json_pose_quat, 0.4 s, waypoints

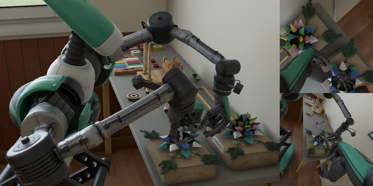R 414 -229 253, -8 8 -99, 25 97 6, 13, tips 17 27 106, 17 66 108, 6 44 74, -10 40 66, -22 39 59. L 504 36 116, -69 -23 -68, -66 -19 73, 20, tips 15 -29 125, 24 -64 126, 7 -64 126, -10 -40 66, -22 -39 60. Base. Camera 422 -1122 774, -10 90 -42, 99 11 0
{"right": {"position": [0.414, -0.229, 0.253], "rotation": [0.043, -0.124, -0.991, -0.035], "gripper": 0.013, "thumb": [0.017, 0.027, 0.106], "index": [0.017, 0.066, 0.108], "middle": [0.006, 0.044, 0.074], "ring": [-0.010, 0.040, 0.066], "little": [-0.022, 0.039, 0.059]}, "left": {"position": [0.504, 0.036, 0.116], "rotation": [0.328, 0.736, -0.547, -0.226], "gripper": 0.020, "thumb": [0.015, -0.029, 0.125], "index": [0.024, -0.064, 0.126], "middle": [0.007, -0.064, 0.126], "ring": [-0.010, -0.040, 0.066], "little": [-0.022, -0.039, 0.060]}, "base": [0.000, 0.000, 0.000]}

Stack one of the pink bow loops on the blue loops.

{"right": {"position": [0.415, -0.229, 0.254], "thumb": [0.017, 0.028, 0.107], "little": [-0.021, 0.039, 0.059]}, "left": {"position": [0.493, 0.098, 0.137], "rotation": [0.269, 0.614, -0.685, -0.285], "gripper": 0.021, "thumb": [0.015, -0.028, 0.125], "index": [0.024, -0.065, 0.126], "middle": [0.007, -0.065, 0.126], "ring": [-0.010, -0.040, 0.065], "little": [-0.021, -0.039, 0.060]}}
